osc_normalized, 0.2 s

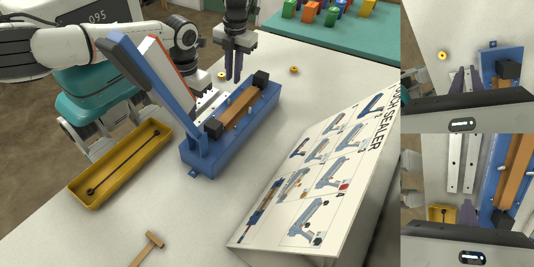R 409 47 864, 0 0 -100, 100 7 0, 0. L 391 273 864, 0 0 -100, 100 8 0, 19. Camera 804 -300 1385, -48 46 -75, 74 67 -6

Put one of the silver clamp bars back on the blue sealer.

[0.000, 0.000, 0.000, 0.000, 0.000, 0.000, 0.99, 0.000, 0.000, 0.000, 0.000, 0.000, 0.000, 0.74]
